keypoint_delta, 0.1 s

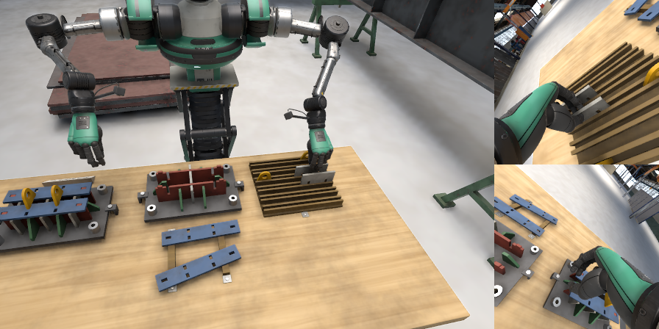R -410 599 649, 0 100 0, 20 0 -98, 17, tips 15 31 125, 24 63 125, 6 63 125, -10 41 66, -21 39 59. L 271 729 789, 2 100 -4, -20 4 98, 3, tips 15 -37 124, 23 -56 125, 6 -56 125, -10 -40 65, -21 -39 59. Base. Camera 794, 3 68 73, 100 -4 0

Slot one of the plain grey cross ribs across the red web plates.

R500500500499500504501500496t500500500i500501500m500500500r500500500l500500499 L500500500501499495499500504t503477490i498511496m499511494r500500496l501500497 B500500500
